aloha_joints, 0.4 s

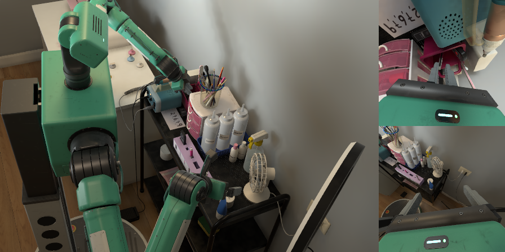R joints 7 63 27 143 -92 86 -8, 420 -317 462, 60 43 -68, 73 -63 25, 110. L joints 60 78 -95 114 30 -44 44, 529 458 118, 56 9 -82, 28 92 29, 17. Torso joints 766. Base. Camera 90 -1035 1527, 20 66 -73, 97 -21 8
[1.044, 1.368, -1.662, 1.987, 0.519, -0.776, 0.771, 0.15, 0.115, 1.091, 0.474, 2.500, -1.605, 1.494, -0.136, 1.00, 0.766, 0.000, 0.000, 0.000]

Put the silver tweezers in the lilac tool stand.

[1.035, 1.355, -1.660, 1.954, 0.504, -0.740, 0.765, 0.15, 0.114, 1.091, 0.475, 2.500, -1.605, 1.494, -0.136, 1.00, 0.766, 0.000, 0.000, 0.000]
